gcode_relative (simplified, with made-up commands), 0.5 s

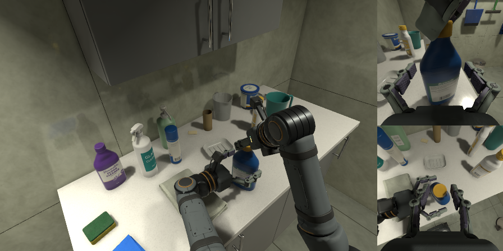R 604 -222 193, 60 -24 -77, -38 -93 0, 50. L 609 -230 106, -6 -99 -9, -100 6 0, 106. Camera 306 169 631, 68 -43 -60, -58 -81 -8

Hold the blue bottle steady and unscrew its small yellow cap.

T2 G91 G1 X-1.2 Y-0.2 Z0.5 A0.0 B0.0 C0.0 S72.0
